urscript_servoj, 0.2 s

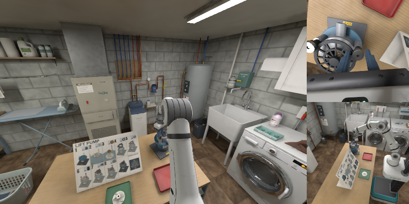R joints 14 32 90 0 58 137, 620 -141 212, 0 0 -100, -48 87 0, 34. Torso joints 592. Base. Camera 12 121 780, 87 -29 -39, -32 -95 0
servoj([0.2480, 0.5580, 1.5755, 0.0051, 1.0071, 2.3851])
rq_move(176)
set_torso([0.592])
set_base([0.000, 0.000, 0.0000])

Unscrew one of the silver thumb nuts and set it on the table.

servoj([0.2472, 0.5573, 1.5773, 0.0040, 1.0042, 2.8663])
rq_move(255)
set_base([0.000, 0.000, -0.0006])
